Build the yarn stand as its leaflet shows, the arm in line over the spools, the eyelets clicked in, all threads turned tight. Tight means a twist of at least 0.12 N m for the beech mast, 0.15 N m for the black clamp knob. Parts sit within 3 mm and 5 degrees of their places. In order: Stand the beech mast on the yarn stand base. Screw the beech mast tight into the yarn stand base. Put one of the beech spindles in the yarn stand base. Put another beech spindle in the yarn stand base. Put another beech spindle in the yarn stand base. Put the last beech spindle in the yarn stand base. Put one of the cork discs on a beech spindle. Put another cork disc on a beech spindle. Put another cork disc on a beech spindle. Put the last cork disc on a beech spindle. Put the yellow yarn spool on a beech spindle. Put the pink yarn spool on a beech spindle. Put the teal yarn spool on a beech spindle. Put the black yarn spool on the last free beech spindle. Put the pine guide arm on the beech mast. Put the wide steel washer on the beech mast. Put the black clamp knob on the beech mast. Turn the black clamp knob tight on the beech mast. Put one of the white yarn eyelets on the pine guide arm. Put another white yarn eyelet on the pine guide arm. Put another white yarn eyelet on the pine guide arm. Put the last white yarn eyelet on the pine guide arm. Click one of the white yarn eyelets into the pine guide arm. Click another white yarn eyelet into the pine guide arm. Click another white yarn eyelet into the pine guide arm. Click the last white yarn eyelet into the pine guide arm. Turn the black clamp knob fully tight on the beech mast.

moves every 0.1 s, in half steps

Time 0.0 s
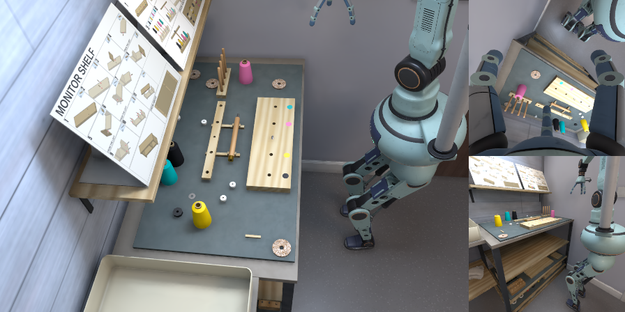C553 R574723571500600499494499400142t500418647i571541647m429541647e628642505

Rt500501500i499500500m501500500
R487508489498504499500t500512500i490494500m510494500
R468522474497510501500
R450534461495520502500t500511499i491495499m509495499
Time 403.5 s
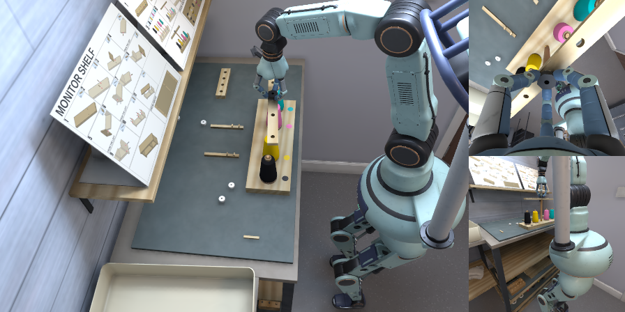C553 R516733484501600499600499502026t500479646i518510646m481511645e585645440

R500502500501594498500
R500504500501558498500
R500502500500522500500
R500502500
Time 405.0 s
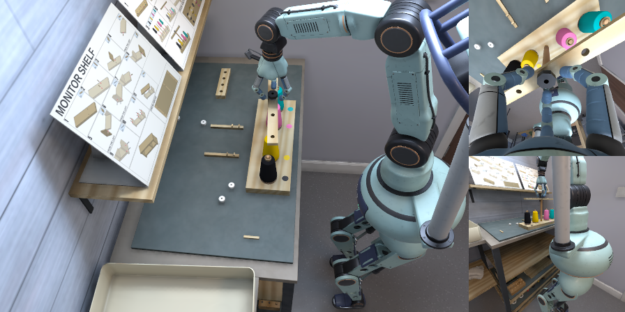C553 R516733485501600500589499545048t500468646i528516646m472517646e585645440

R500500500498400499500
R500500500498398499500
R500500500499400502500
R500500500499400502500
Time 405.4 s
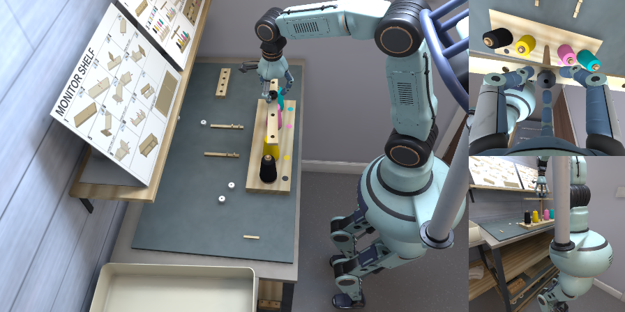C553 R516733484501600499542500591048t500468646i527516646m472517646e585645440

R500500500500398500500
R500500500500398500500
R500500500498398499500
R500500500498400499500
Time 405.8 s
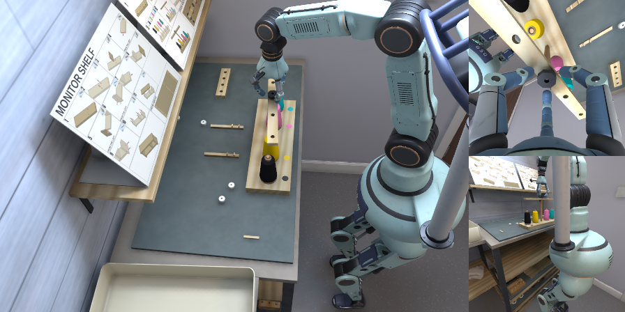C553 R516733484501600499457501590048t500468646i527516646m472517646e585645440

R500500500500400500500
R500500500499398502500
R500500500500398500500
R500500500500398500500
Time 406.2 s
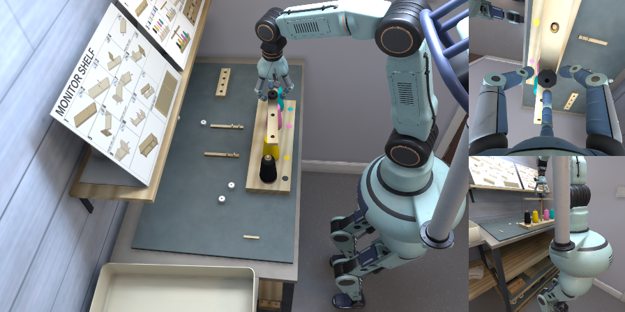C553 R516733484501600500406501535048t500468646i527516646m472517646e585645440

R500500500498400499500
R500500500498398499500
R500500500500400500500
R500500500500398500500
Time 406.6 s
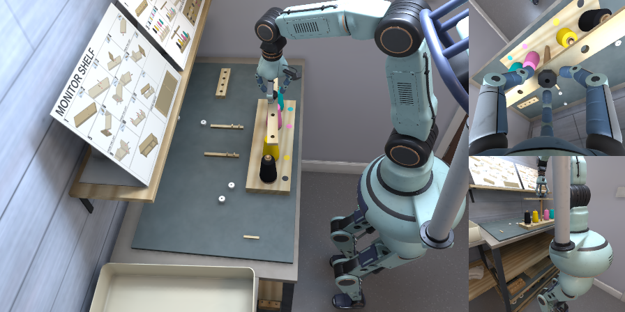C553 R516733484501600499408501460048t500468646i527516646m472517646e585645440

R500500500500400500500
R500500500499398502500
R500500500498400499500
R500500500500400500500
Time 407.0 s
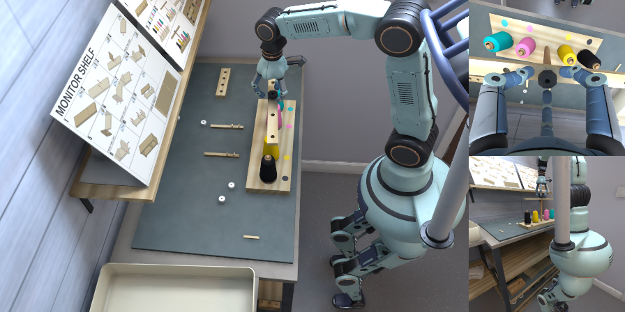C553 R516733485501600499463500407048t500468646i527516646m472517646e585645440

R500502500500398500500
R500500500500398500500
R500500500500400500500
R500500500498398499500
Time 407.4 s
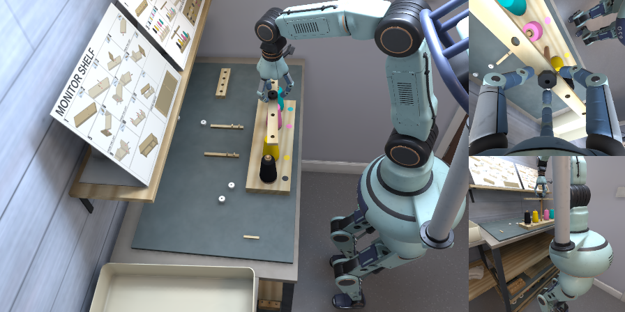C553 R516733485501600500538499407048t500468646i527516646m472517646e585645440

R500500500498406499500
R500500500499442502500
R500500500499480502500
hold
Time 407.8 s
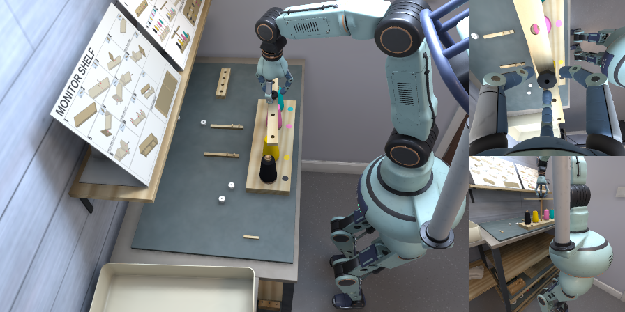C553 R516733484501600499569498427048t500468646i527516646m472517646e585645440

R500500500
Rt500505500i496498500m504497500
Rt500511500i491495500m509494500
Rt500511501i491495501m509494501
Rt500509500i491495500m509495500
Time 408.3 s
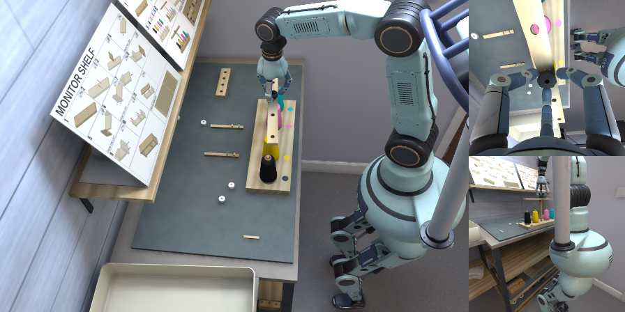C553 R516733484501600499568498427036t500475646i523513646m477513646e585645440

Rt500506498i492495497m508496497
Rt500516492i480488488m520489488
R500502500500508500500t500524485i470483478m530483478
R500500500500542500500i472484480m529483480
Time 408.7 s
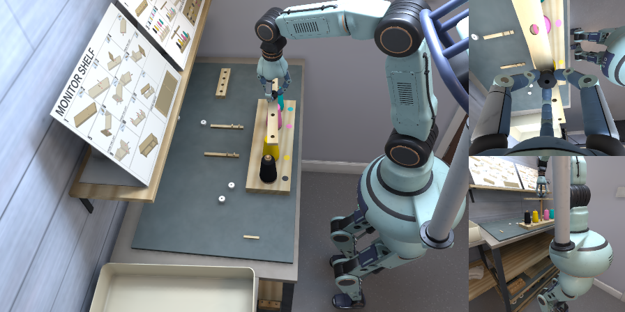C553 R516733484501600499566498425027t500479646i519511646m481511646e585645440

R500500500501580498500t500524485i470483478m530482478
R500500500501600498500t500524486i469483478
R500502500502602501500i469483477
R500502500502602501500m530481478
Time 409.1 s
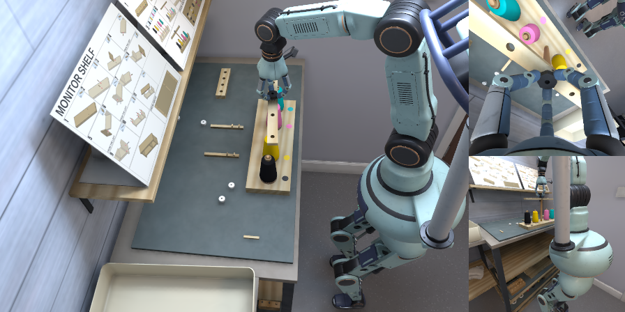C553 R516733484501600499514499401026t500480645i519510646m482511645e585645440

R500502500500602500500
R500502500500602500500
R500502500501600498500
R500502500501602498500
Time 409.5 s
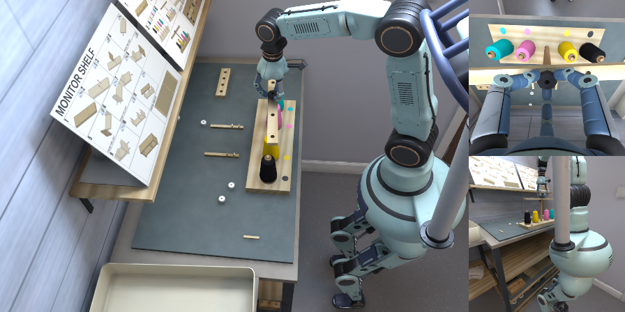C553 R516733484501600499434500425026t500480645i518510645m481511645e585645440

R500502500500602500500
R500502500500602500500
R499502502501602498500
R499502502501600498500
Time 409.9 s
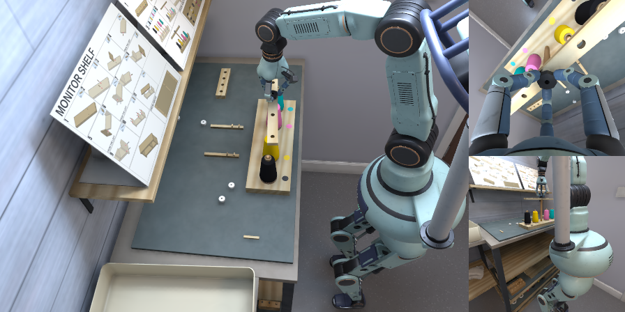C553 R516733484501600499400501494026t500480645i518510645m481511645e585645440

R499502502500600500500
R499502502500602500500
R499502502501602498500
R499502502501602498500
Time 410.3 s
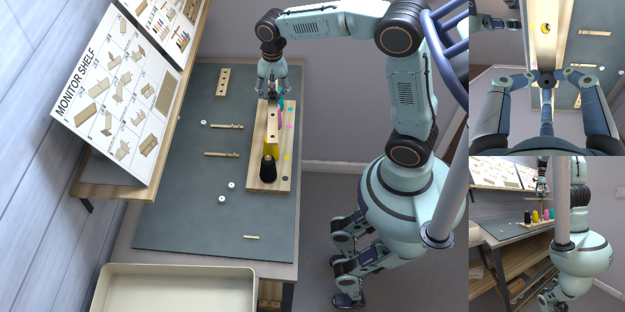C553 R516733484501600499424502565026t500479645i518510645m481511645e585645440

R502502501502602501500
R502502501502600501500
R501502503500600500500
R501502503500600500500
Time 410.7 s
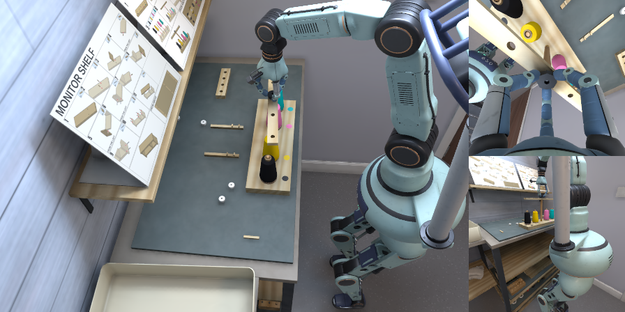C553 R516733484501600499490501600026t500479645i518510645m481510645e585645440

R502502501500602500500
R500502500501604498500
R500502500501602498500
R502502501500602500500
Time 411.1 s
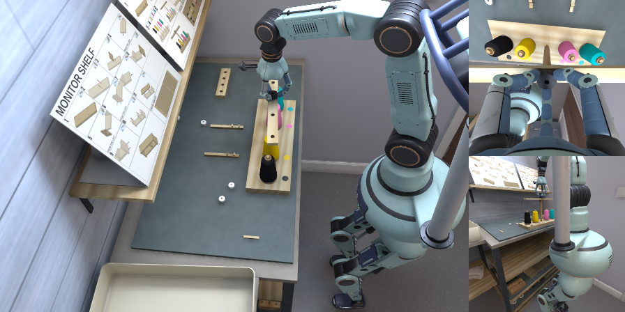C553 R516733484501600499563500578026t500479645i518510645m481510645e585645440

R502502501500602500500
R500502500500602500500
R500502500503602499500
R502502501501602498500
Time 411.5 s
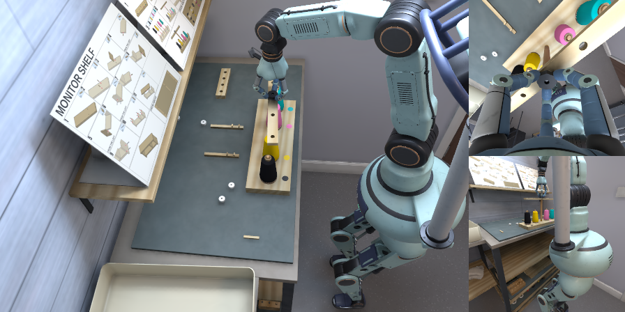C553 R516734484501600499599499511026t500479645i518510645m481510645e585645440

R500502500500594500500
R500502500500560500500
hold
hold
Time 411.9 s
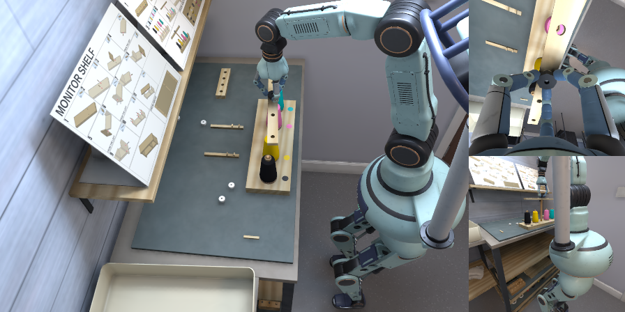C553 R516734484501600499594499466026t500479645i518510645m481510645e585645440

R500502500500500500500
hold
Rt500519490i476487485m523485485
R500500500t500507497i491495496m509494496
Rt500499500i501500500m499500500
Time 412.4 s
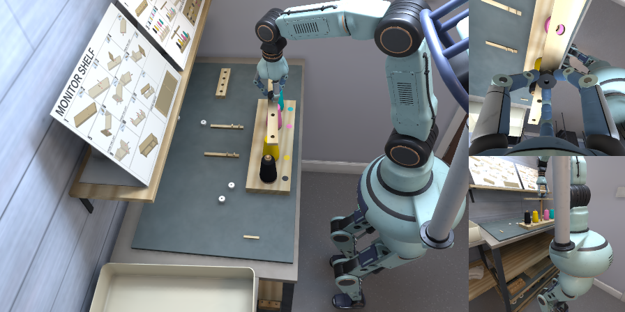C553 R516733484501600499594499466028t500478645i519510645m480510646e585645440

R500498500t500497500i503501500m498502500
R500498500500492500500t500495500i504502500m496503500
R500498500500456500500t500492500i507505500m493505500
R500498500500418500500t500493501i507505501m494504501
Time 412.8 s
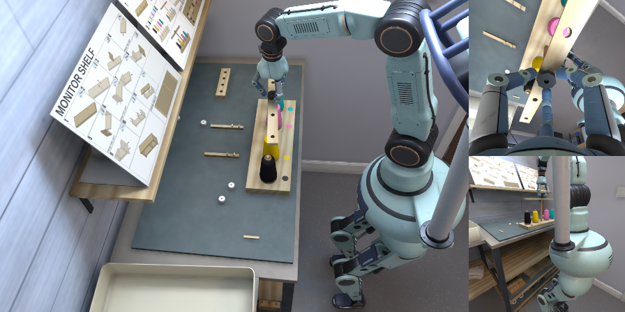C553 R516733484501600499599499488040t500471646i524513646m475514646e585645440

R500500500500402500500
R500500500500398500500
R500500500500398500500
R500500500499398502500
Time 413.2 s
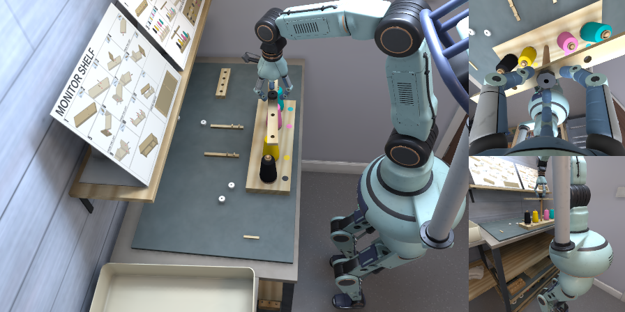C553 R516733484501600500585499553047t500469646i528516646m473516647e585645440

R500500500497398501500
R500500500498400499500
R500500500500398500500
R500500500500398500500
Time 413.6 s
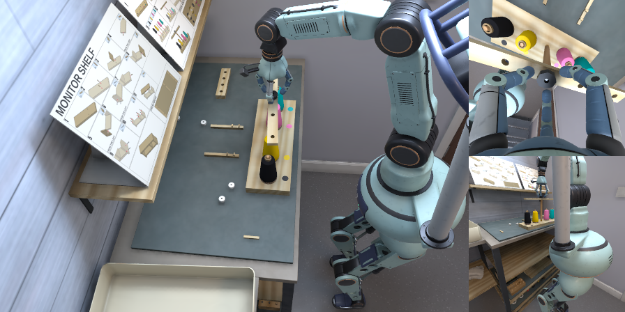C553 R516733484501600499514500599047t500469646i528516646m473516647e585645440

R500500500500398500500
R500500500500400500500
R500500500498400499500
R500500500498398499500
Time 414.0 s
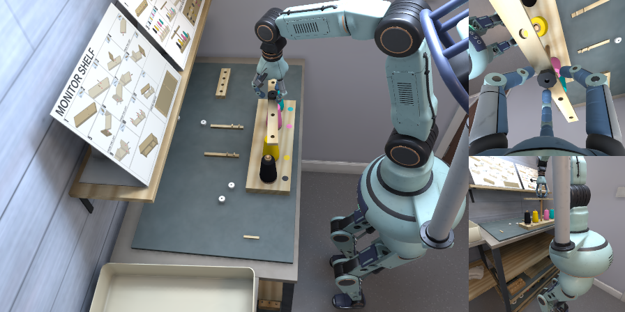C553 R516733484502600499441501581047t500469646i528516646m473516647e585645440

R500502500499398502500
R500500500499400502500
R500500500500400500500
R500500500500398500500
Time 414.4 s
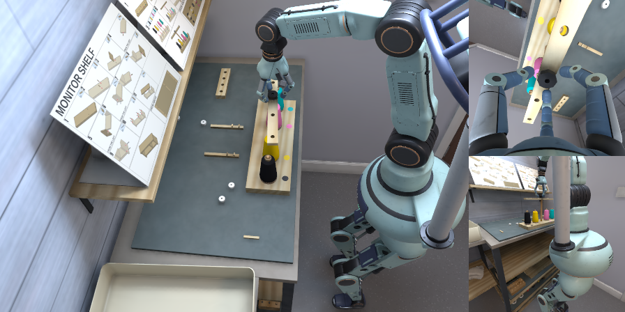C553 R516733484501600499401501517047t500469646i528516646m473516647e585645440

R500500500498398499500
R500500500498398499500
R500500500500398500500
R500500500500398500500
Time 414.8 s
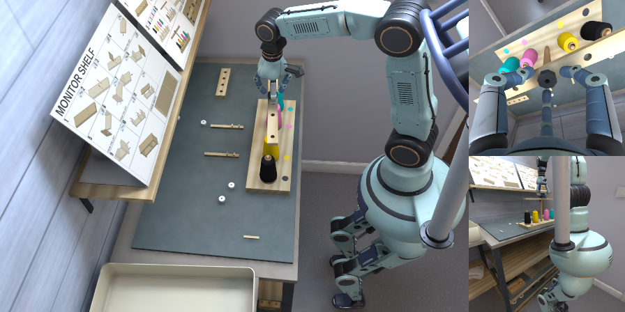C553 R516733484501600499418501443047t500469646i528516646m473516647e585645440

R500500500500398500500
R500500500500398500500
R500500500500398500500
R500500500499400502500
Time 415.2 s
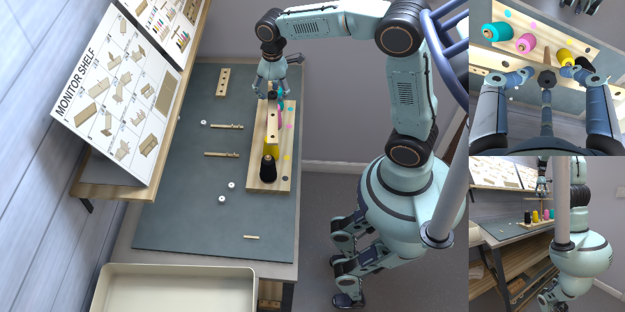C553 R516733484501600500481500402047t500469646i528516646m473516647e585645440

R500500500497398501500
R500500500500398500500
R500500500500400500500
R500500500500406500500
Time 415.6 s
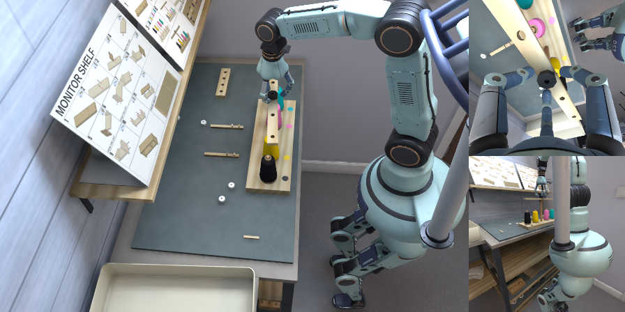C553 R516733484501600499554499416047t500469646i528516646m473516647e585645440

R500500500500440500500
R500500500500478500500
hold
hold
Rt500506500i495497500m505497500
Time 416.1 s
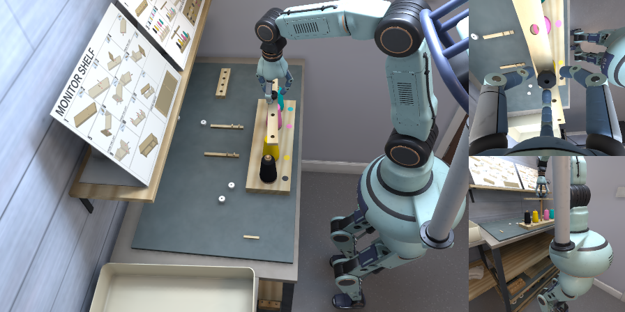C553 R516733484501600499568499427047t500469646i528516646m473516647e585645440

Rt500512500i490494500m510494500
Rt500512500i490494500m511494500
Rt500502499i497498499m504498499
Rt500510495i487493493m513492493
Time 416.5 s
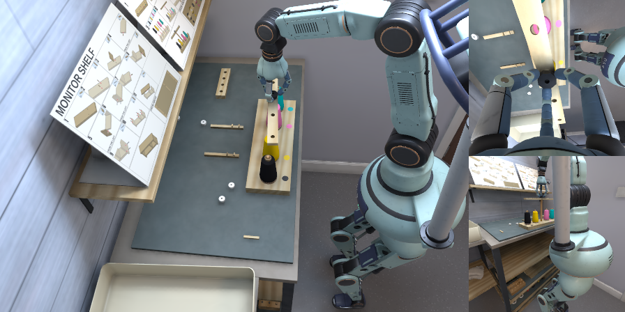C553 R516733484501600499568499427030t500478647i520512647m480512647e585645440

Rt500518490i477487486m524486485
R500500500500508500500t500524487i472484481m529483480
R500500500500544500500
R500500500500580500500t500518492i479488488m523487487
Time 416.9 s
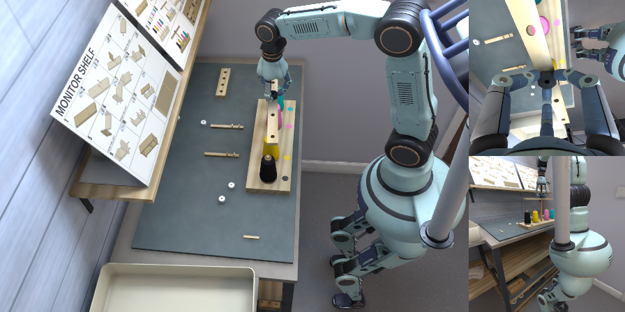C553 R516733484501600499557499418026t500479645i519510645m481511645e585645440

R500500500500598500500t500519491i477487486m524486485
R500502500500602500500t500521489i474486483m526484482
R500502500501602498500t500524487i471484480m529482479
R500502500501600498500t500525486i469483479m530481478
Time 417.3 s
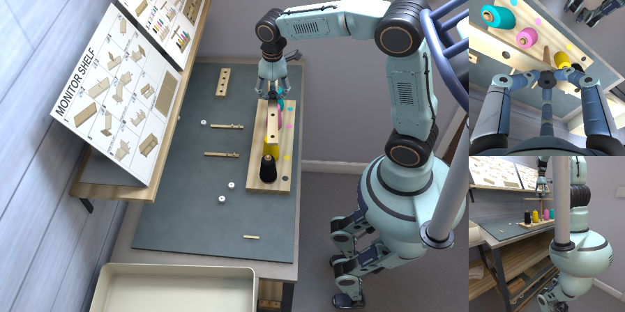C553 R516734484501600499485499401026t500479645i519510645m482511645e585645440

R500502500500600500500
R500502500500602500500
R499502502501602498500
R499502502501602498500
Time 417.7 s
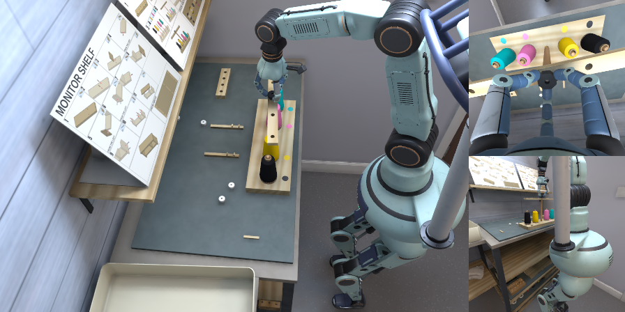C553 R516734484501600499420501440026t500479645i519510645m482511645e585645440

R500502500502600501500
R500502500502602501500
R499502502500600500500
R499502502500602500500
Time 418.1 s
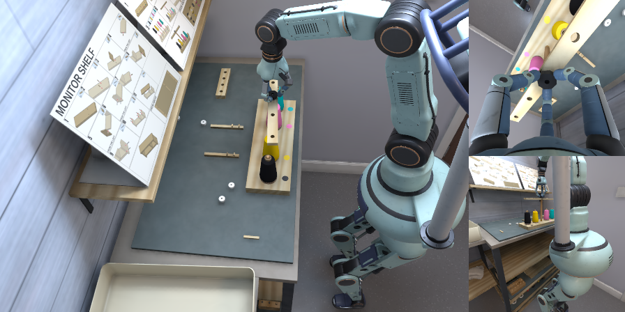C553 R516734484501600499401501513026t500479645i519510645m482511645e585645440

R499502502500602500500i469484479m529480478
R499502502500600500500
R499502502501602498500
R499502502501602498500
